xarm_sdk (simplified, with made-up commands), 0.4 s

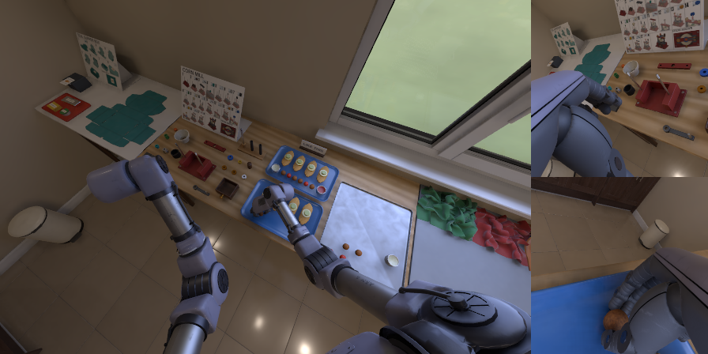R 478 -123 24, 0 0 -100, 26 96 0, 23, tips 14 25 125, 22 63 126, 5 64 125, -12 41 61, -27 38 55. L 608 166 390, 0 0 -100, -100 0 0, 96, tips 15 12 123, 26 -105 124, 5 -106 125, -16 -106 122, -40 -102 103. Base. Camera 219 -28 913, 44 -20 -88, -42 -91 0
right.set_servo_cartesian([478.1, -122.7, 24.3, -179.9, -0.1, 164.7])
right.set_gripper_position(206)
right.move_thumb(14.4, 25.2, 124.6)
right.move_index(21.8, 62.7, 125.7)
right.move_middle(5.0, 64.2, 125.4)
right.move_ring(-11.5, 41.1, 61.2)
right.move_little(-27.3, 38.4, 55.2)
left.set_servo_cartesian([608.0, 165.6, 390.3, -180.0, 0.0, -90.0])
left.set_gripper_position(850)
left.move_thumb(15.0, 12.0, 123.1)
left.move_index(25.9, -105.4, 124.4)
left.move_middle(5.0, -106.2, 125.3)
left.move_ring(-16.1, -106.3, 121.7)
left.move_little(-39.7, -102.0, 103.2)
base.move(0.0, 0.0, 0.0)

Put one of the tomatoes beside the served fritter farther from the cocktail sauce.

right.set_servo_cartesian([478.1, -122.8, 28.8, -179.9, -0.1, 164.7])
right.set_gripper_position(340)
right.move_thumb(14.8, 17.4, 124.6)
right.move_index(22.9, 73.4, 125.7)
right.move_middle(5.0, 73.6, 125.4)
right.move_ring(-11.5, 40.6, 63.2)
right.move_little(-27.3, 37.9, 57.2)
